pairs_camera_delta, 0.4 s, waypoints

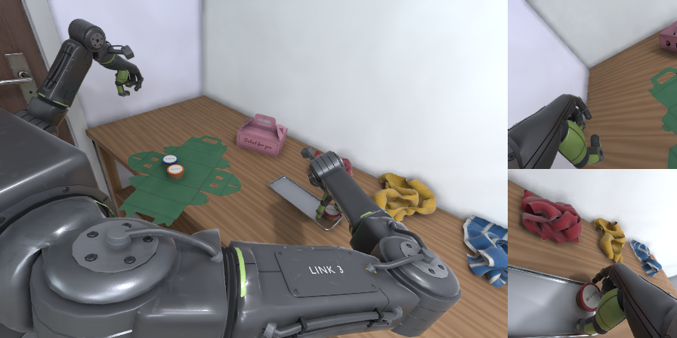R 230 128 731, -13 78 61, 91 -14 38, 49, tips 15 3 125, 15 91 126, 6 44 74, -10 40 66, -21 39 59. L -421 -260 854, -13 77 63, -27 58 -77, 18, tips 17 -24 106, 17 -70 108, 6 -44 75, -10 -40 66, -21 -39 59. Base. Camera 540, 12 -78 -61

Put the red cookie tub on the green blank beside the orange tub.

R: position x=+0 y=+0 z=+0 grip=-17 thumb thumb_x=+0 thumb_y=+11 thumb_z=+0 index index_x=+0 index_y=-11 index_z=+0 middle middle_x=+0 middle_y=+0 middle_z=-1 ring ring_x=+0 ring_y=+0 ring_z=+0 little little_x=+0 little_y=+0 little_z=+0 | L: position x=+0 y=+0 z=+0 grip=+1 thumb thumb_x=+0 thumb_y=+0 thumb_z=+0 index index_x=+0 index_y=+0 index_z=+0 middle middle_x=+0 middle_y=+0 middle_z=+0 ring ring_x=+1 ring_y=+0 ring_z=+0 little little_x=+1 little_y=+0 little_z=+0 | base forward=+0 left=+0 turn_left=+0.0
